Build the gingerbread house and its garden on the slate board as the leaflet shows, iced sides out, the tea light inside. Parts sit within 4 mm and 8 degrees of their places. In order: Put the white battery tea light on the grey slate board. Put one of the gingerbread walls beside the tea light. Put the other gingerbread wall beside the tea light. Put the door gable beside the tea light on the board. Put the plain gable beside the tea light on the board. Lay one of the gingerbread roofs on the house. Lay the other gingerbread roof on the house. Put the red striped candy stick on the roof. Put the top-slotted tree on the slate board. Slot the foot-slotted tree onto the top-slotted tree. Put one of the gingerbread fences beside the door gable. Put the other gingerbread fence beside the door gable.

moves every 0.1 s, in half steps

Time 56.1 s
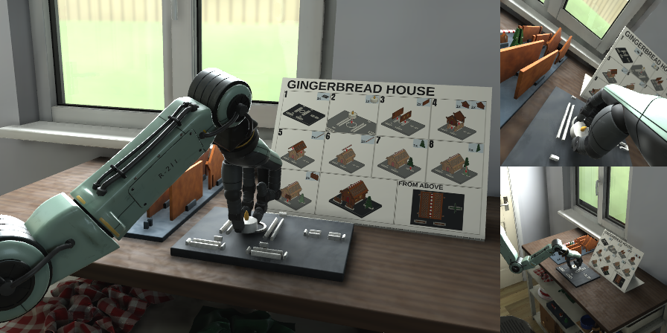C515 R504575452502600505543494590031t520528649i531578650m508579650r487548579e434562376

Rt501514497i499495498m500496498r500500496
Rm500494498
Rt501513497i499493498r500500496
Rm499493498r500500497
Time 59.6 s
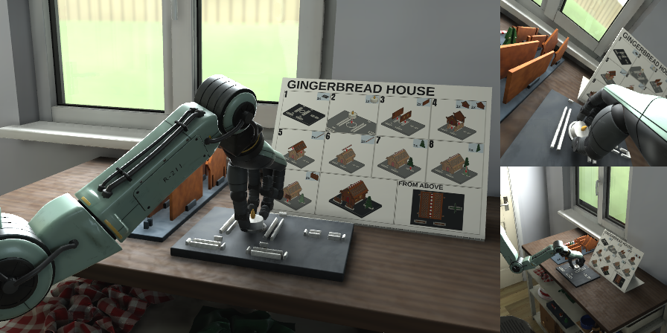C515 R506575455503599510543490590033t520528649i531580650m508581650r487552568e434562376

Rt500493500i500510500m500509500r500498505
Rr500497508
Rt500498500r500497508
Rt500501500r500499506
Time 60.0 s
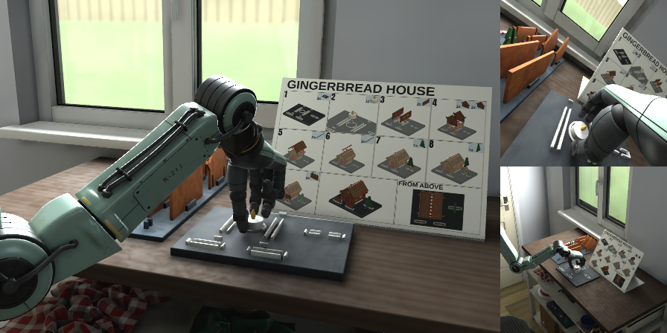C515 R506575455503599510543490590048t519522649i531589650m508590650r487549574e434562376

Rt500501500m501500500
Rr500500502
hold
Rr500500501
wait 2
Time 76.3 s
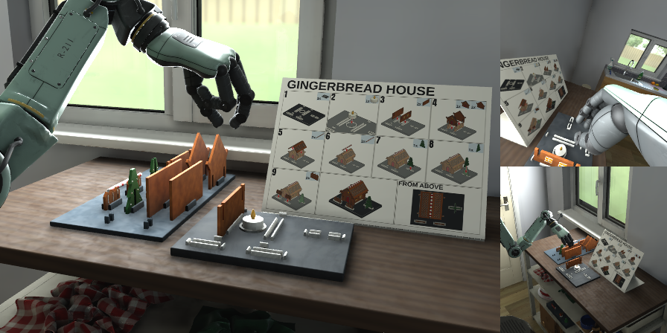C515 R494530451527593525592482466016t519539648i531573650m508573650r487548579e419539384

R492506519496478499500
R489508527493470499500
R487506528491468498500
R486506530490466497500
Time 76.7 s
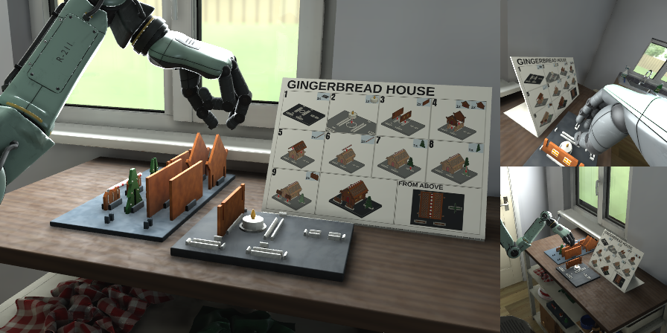C515 R492532456523594525597480486016t519539648i531574650m508573650r487548579e418540383

R486508530488464496500
R486508530488466496500
R485508529489466494500
R486508530488466493500
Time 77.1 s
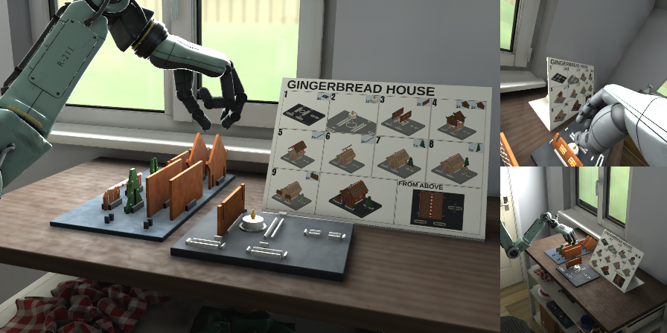C515 R489534463521595522596476515016t519539648i531574650m508573650r487548579e417540381

R486508530488466493500
R486506530488466493500
R486508527486466492500
R486508527486468492500
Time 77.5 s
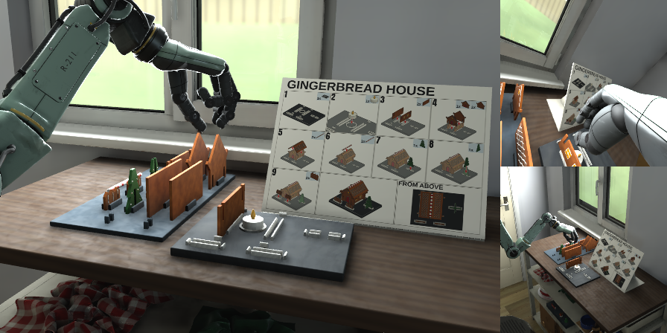C515 R486535469522596516587473542016t519539648i531574650m508573650r487548579e417540382

R485508529486468492500
R485508529488468490500
R487508528488468490500
R486508527486468492500
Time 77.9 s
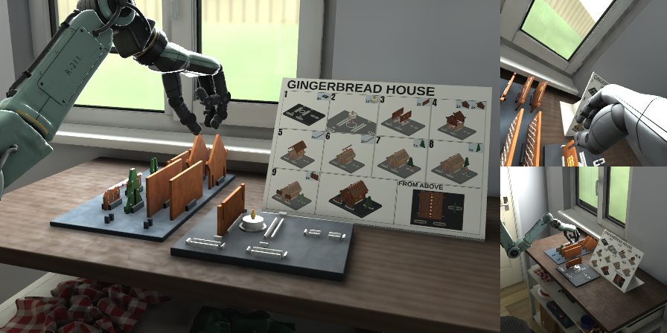C515 R482537475525596511571473565016t519539648i531574650m508573650r487548579e418540383

R486508527486468492500
R487508528488468490500
R487508528486468489500
R485510529486468489500
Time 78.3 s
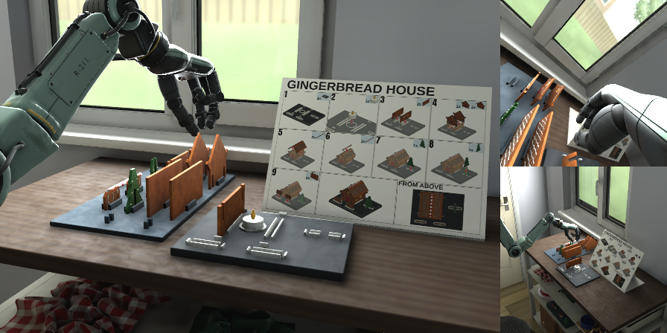C515 R480539481531595507551477583016t519539648i531574650m508573650r487548579e419539385

R485510529488468490500
R486508527486468492500
R486510527486468492500
R486512527488468490500
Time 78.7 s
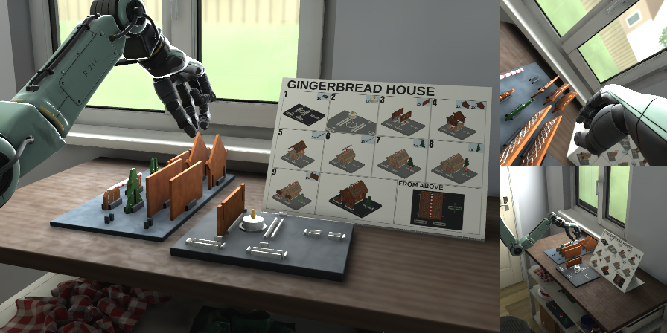C515 R476541488537593505526484595016t519539648i531574650m508573650r487548579e420537389

R486512527488466490500
R486510527486466492500
R486510527486468492500
R485512529489468491500
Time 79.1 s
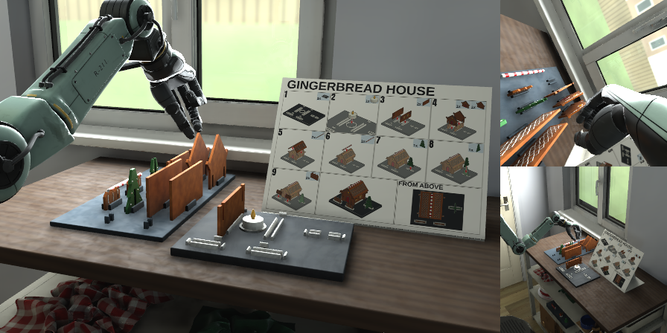C515 R473544494543590506500494600016t519539648i531574650m508573650r487548579e422535393

R486514527488466493500
R487512528488466493500
R487512528488466493500
R486514527489466494500
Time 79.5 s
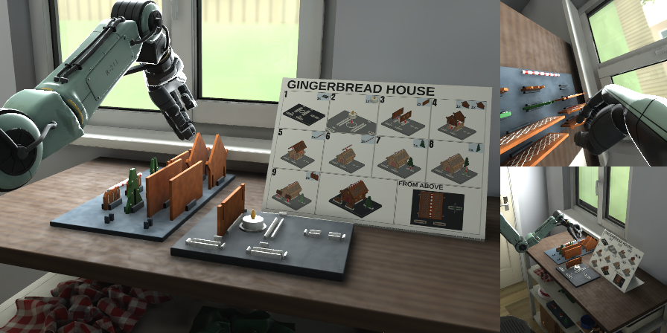C515 R470547500547588509474504596016t519539648i531574650m508573650r487548579e424533398

R487512528490466497500
R487514528490466497500
R487514528490466497500
R487514528490464497500
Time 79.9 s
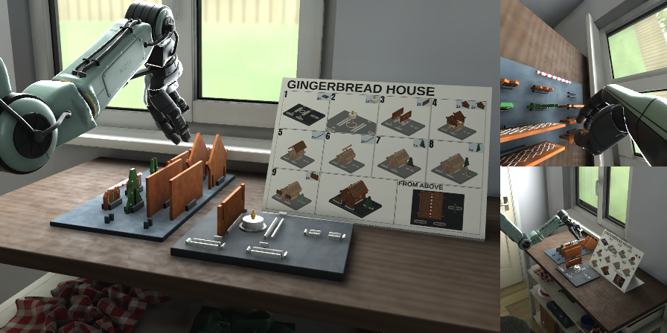C515 R467550507547587514450513585016t519539648i531574650m508573650r487548579e427529404

R486514530491464498500
R486516530492464501500
R486516530492464504500
R488516531492464504500
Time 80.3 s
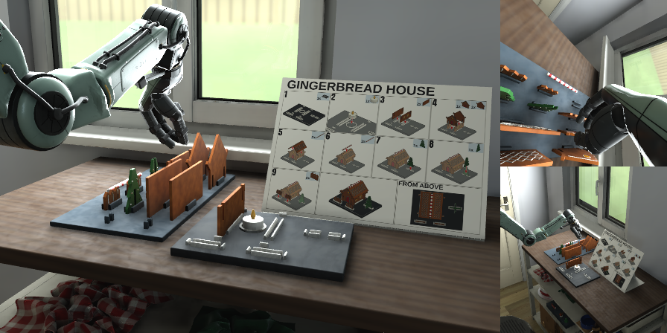C515 R464554514542588520428519567016t519539648i531574650m508573650r487548579e430522412

R488516531493464505500
R488516531495466506500
R489516532495468506500
R490516531495468509500
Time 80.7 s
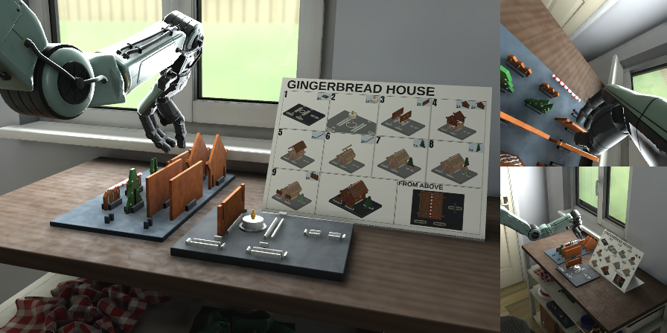C515 R461558522533591526412519544016t519539648i531574650m508573650r487548579e435513421

R492512522497476507500
R494506513499486504500
R495502506500494503500
hold
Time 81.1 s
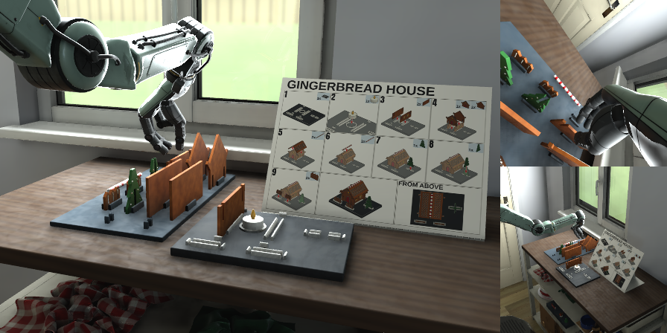C515 R459560525526593528407516532016t519539648i531574650m508573650r487548579e438506427

hold
hold
R502504501
R503510503
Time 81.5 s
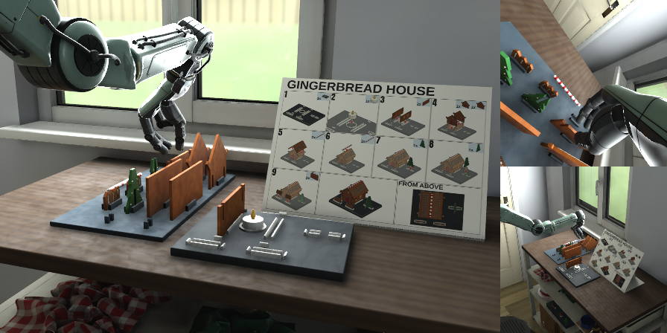C515 R459560525526593528407516532016t519539648i531574650m508573650r487548579e438506427

R505518504
R505522507498500499500
R507524508
R505522509
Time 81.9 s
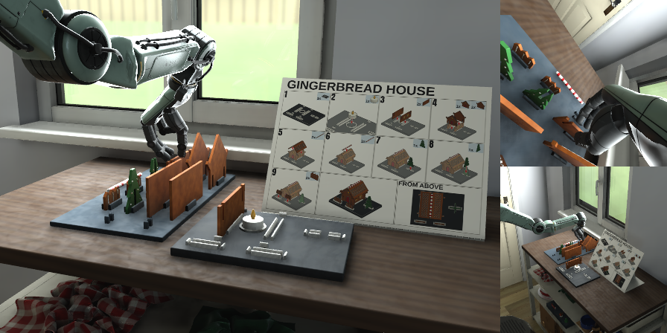C515 R460564526526593527407517532016t519539648i531574650m508573650r487548579e439503429

R502522507
R501518506
R500512503
R500506503
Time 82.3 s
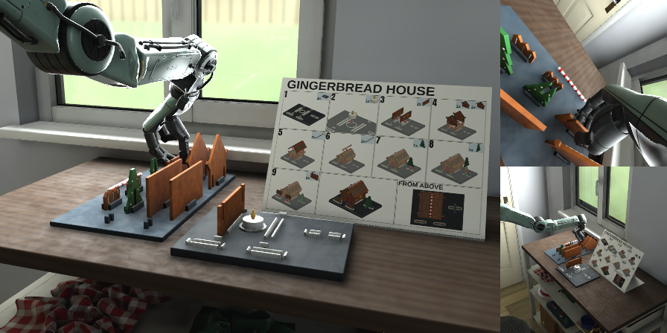C515 R461569528526593527407517532016t519539648i531574650m508573650r487548579e439500430

R502504501
hold
R500500500
hold
Ri500498500m501499500
Rt500504501i500494500m501495500
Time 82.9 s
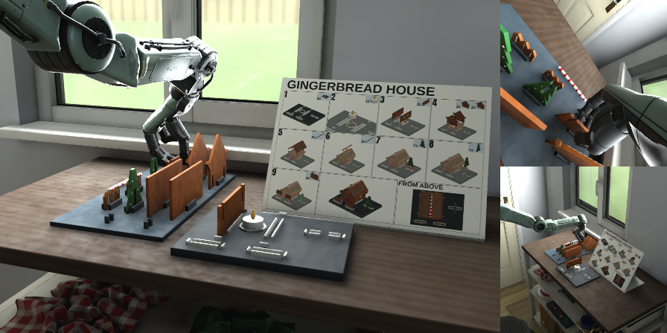C515 R461570528526593527407517532015t519539648i531573650m508573650r487548579e440500430

hold
Rt500504500i500494500m500495500
Rt500506500i500494500m500495500
Rt500506500i500494500m500495500
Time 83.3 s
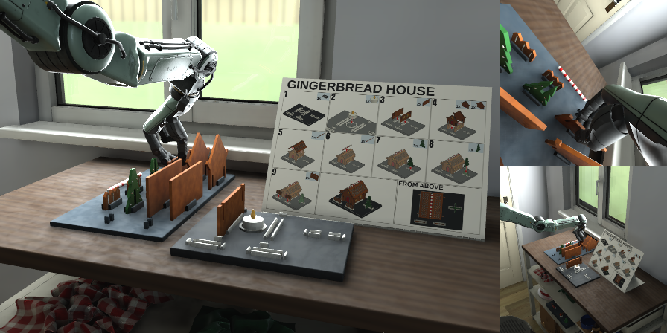C515 R461569528526593527407517532005t519542649i531567651m509568650r487548579e439500430

Rt500501500i500497499m500498500
Rt501508497i499495498m499497498r500500499
Rt502515494i498492496m499495496r500500497
Rt502520493i497490496m499493496r500500496
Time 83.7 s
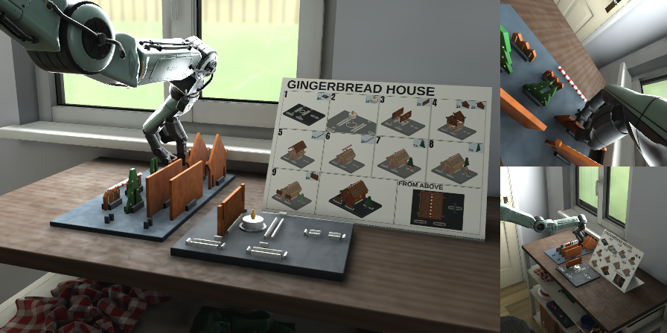C515 R461570528526593527407517532002t519543649i531565651m508566650r487548579e439500430

Rm499492496r500500496
Rr500500497
Rt503517494r500500497
Rr500501497
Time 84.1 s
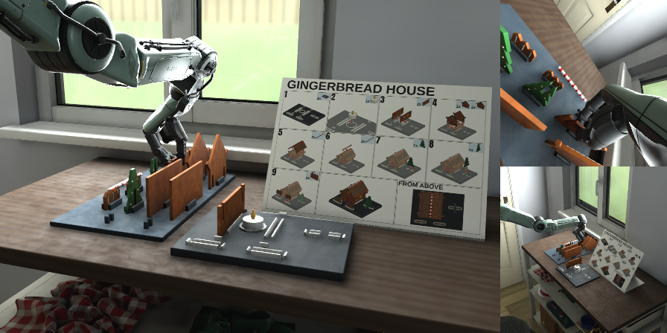C515 R461570528526593527407517532001t519545649i530565650m508566649r487548574e440500430

hold
R500498500t502517494r500501497
R500494500
R497488500499500502500r500501497
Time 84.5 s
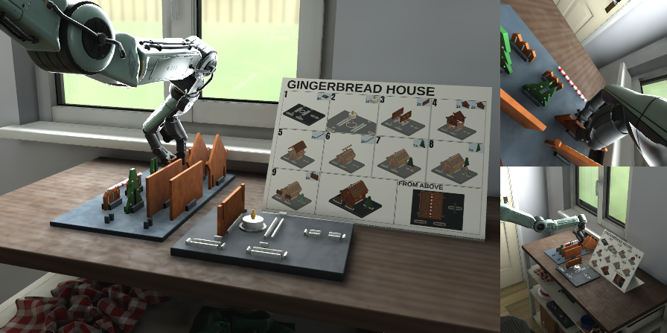C515 R461569528526593527407517532001t519545649i530565651m508566649r487550570e439500430

R493474502
R487454503500502500500
R487434500501506498500r500501499
R490418497501510498500
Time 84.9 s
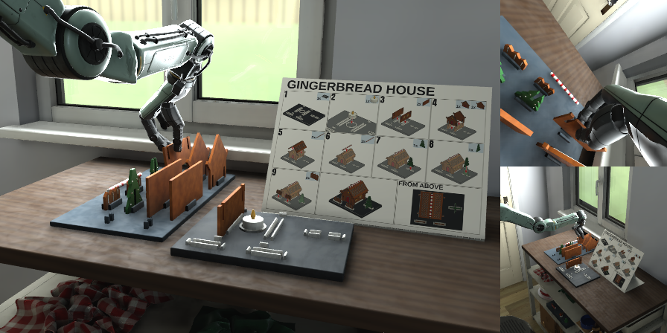C515 R459559529526593527407516534001t519545648i530565650m508566650r487551568e438502429

R500410490500518500500
R512410482502524501500
R523414478503530500500
R530420473501536498500
